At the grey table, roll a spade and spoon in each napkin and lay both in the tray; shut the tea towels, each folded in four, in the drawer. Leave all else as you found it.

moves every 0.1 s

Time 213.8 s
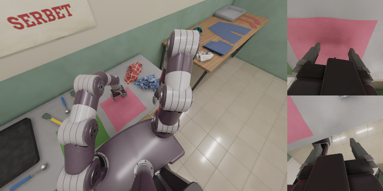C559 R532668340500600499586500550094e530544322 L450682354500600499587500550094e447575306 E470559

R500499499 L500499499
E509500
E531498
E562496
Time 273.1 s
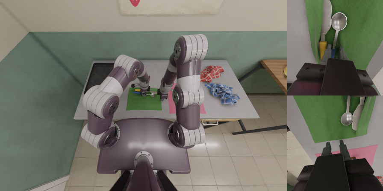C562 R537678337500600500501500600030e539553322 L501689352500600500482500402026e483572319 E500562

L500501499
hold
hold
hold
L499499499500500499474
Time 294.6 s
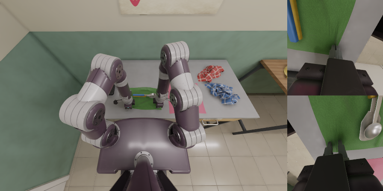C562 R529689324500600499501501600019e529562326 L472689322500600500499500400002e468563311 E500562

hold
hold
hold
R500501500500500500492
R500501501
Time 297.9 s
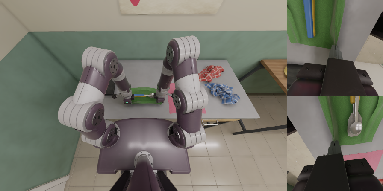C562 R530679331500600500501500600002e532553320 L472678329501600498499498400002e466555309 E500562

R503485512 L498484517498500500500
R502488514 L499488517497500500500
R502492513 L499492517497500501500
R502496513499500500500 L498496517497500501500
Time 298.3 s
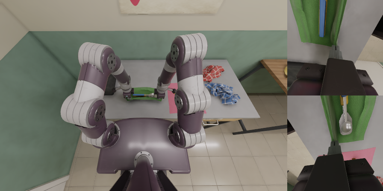C562 R531674337500600500501500600002e535550317 L472673337500600494499494400002e464553311 E500562

R502498514497500500500 L498498517497500500500
R502499514496500499500 L499499516497500500500
R502499515497500499500 L499499516497500501500
R502500514497500500500 L499500514497500501500
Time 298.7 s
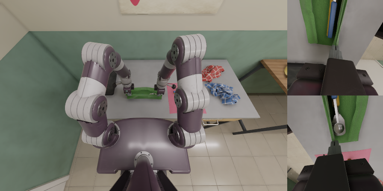C562 R531674343499600494501506600002e536552319 L471673344501599489499489401002e464555315 E500562

R502500513496500500500 L499500513496500501500
R501502511496500499500 L498502513496500501500
R501504511495500499500 L498505513496500501500
R501506510495500499500 L499508512497500500500
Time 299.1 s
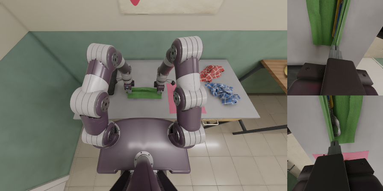C562 R531675349499599487501513599002e537555323 L471675350500598483499483402002e464560320 E500562

R502508509495500499500 L499510511497500500500
R502509508495500500500 L499511509497500501500
R502509507495500500500 L499511508497500501500
R502509506496500499500 L499511507497500501500
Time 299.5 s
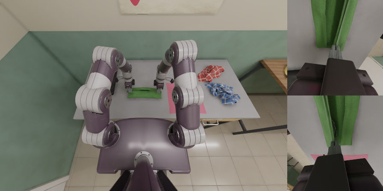C562 R531679352499598480501520598002e537562328 L472679354501597478499478403002e464566326 E500562

R501509505497500499500 L498512505497500501500
R501509503497500499500 L498512504
R501509502497500499500 L499511504499500500500
R502508502497499500500 L499509502498500500500
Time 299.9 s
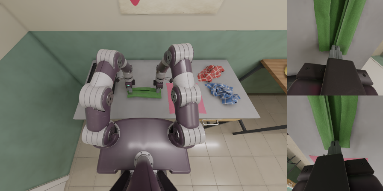C562 R531682354499597475501525597002e537567332 L472684357501597474499474403002e464572330 E500562

R502506501497499500500 L499507501498500501500
L499504500
hold
R501500499500500499500
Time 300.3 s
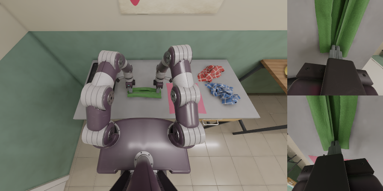C562 R531683355499596473501527596002e537570333 L472686357500596473499473404002e464575331 E500562

L498500498
hold
hold
R502500498
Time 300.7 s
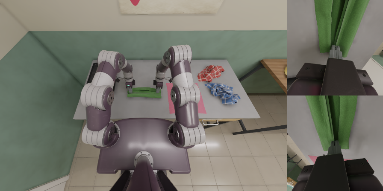C562 R531683355499596473501527596002e537570333 L472686357500596473499473404002e464575331 E500562

hold
R501501499 L499501499
R501502500
R500503501 L500502500
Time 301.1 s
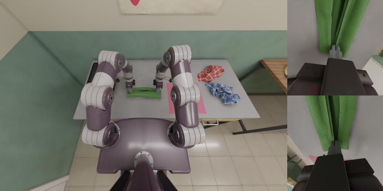C562 R531684355499596473501527596002e537570333 L472686357500596473499473404002e464575331 E500562

R500503502 L501502500
R500502501500500499510 L501501500500500500510
R500501500500500499507 L500500499500500500507
L500500499500500500497
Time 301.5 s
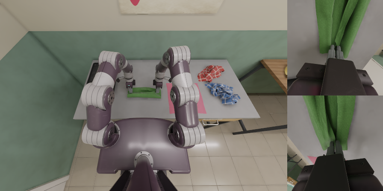C562 R531685356500596472501528596008e536571334 L472686357500596473499473404004e464575331 E500562

R500500499500500500497 L500500499
L500500499500500500505
R500499499500500500507
L500499499500500500497
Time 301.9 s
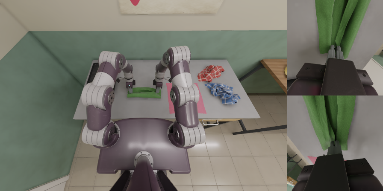C562 R531685356500596472501528596008e536572334 L472687357500596472499472404008e464576331 E500562

hold
R500499499501500500497 L500499499500500500506
hold
R500500499500500500507
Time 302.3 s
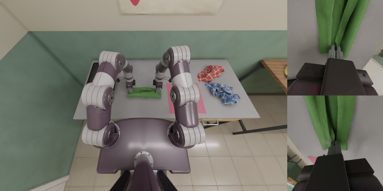C562 R531685356500596473501527596002e536571334 L472687357500596472499472404006e464576332 E500562

hold
R500499500500500500497
hold
R500499499500500500507
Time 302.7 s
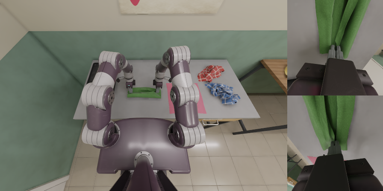C562 R531685356500596473501527596004e536571334 L472687357500596472499472404006e464576332 E500562

hold
R500499499500500500497
hold
R500499499500500500507
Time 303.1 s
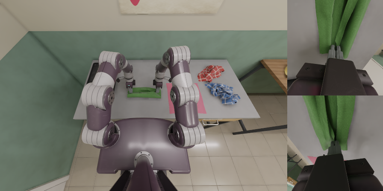C562 R531685356500596473501527596002e536571334 L472687357500596472499472404006e464576331 E500562

hold
hold
R500499499500500500497
hold
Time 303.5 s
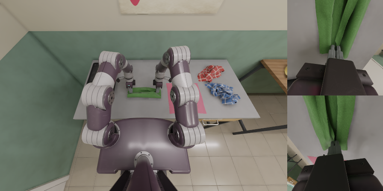C562 R531685356500596472501528596002e536571334 L472687357500596472499472404006e464576331 E500562

R500500499500500500507
hold
R500499499501500500497
hold
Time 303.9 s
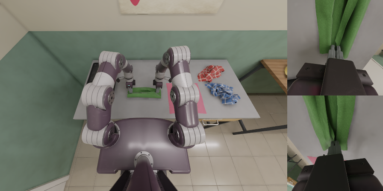C562 R531685356500596473501527596002e536571334 L472687357500596472499472404006e464576331 E500562

R500499499500500500507
hold
hold
R500499499500500500497
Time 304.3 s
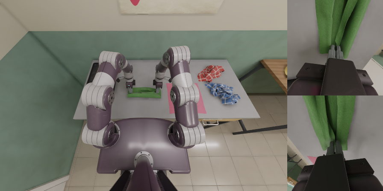C562 R531685356500596473501527596007e537571334 L472687357500596472499472404006e464576331 E500562

hold
R500499499500500500507
hold
hold
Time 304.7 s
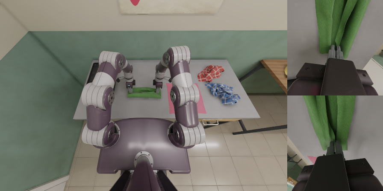C562 R531685356500596473501527596008e537571334 L472687357500596472499472404006e464576332 E500562

R500499499500500500497
hold
R500499499500500500507
hold
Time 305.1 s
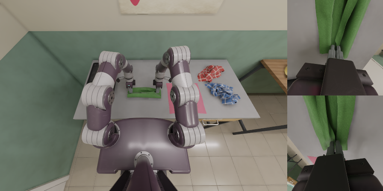C562 R531685356500596472501528596008e537571334 L472687357500596472499472404006e464576331 E500562

R500499499500500500497
hold
R500500499501500500507
hold
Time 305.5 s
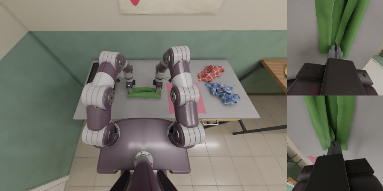C562 R531685356500596473501527596008e537571334 L472687357500596472499472404006e464576331 E500562

R499499499500500500500
R499499500500500500506 L500499499500500500508
R500499500
hold
hold
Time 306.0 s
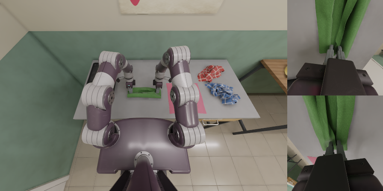C562 R531685356500596473501527596014e536571334 L472687357500596472499472404014e464576332 E500562

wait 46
R500498499500500500503 L500498500501500500500
R500494502502500500500 L500494502503500500500
R500489504504500500500 L499489504504500500504
R501485505505500500500 L499484505504500500500
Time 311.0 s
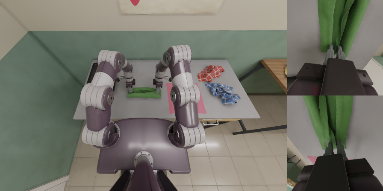C562 R531683357500597476501524597017e537569332 L472684359500597476499476403016e464573330 E500562

R503483504505500500507 L500481504505500500508
R507482502507500500500 L502480500507500500500
R511482501509500500506 L505481496509500501506
R514484500509500500500 L506482495509500501500
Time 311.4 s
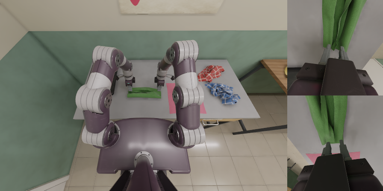C562 R533675359500599486501514599030e539561327 L473676359500599486499486401030e464564324 E500562

R513487500508500500500 L506485495508500500500
R507493500
hold
L500500500
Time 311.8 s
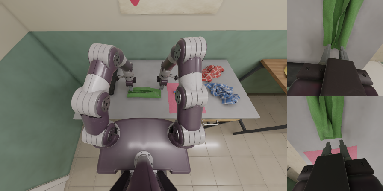C562 R537672360500600493501507600030e541557325 L474673359500600493499493400030e465560321 E500562

L500499499
R501499499 L503499497501500500514
R505498499501500500500 L512500494
R510498500502500500503 L521501490502500500523
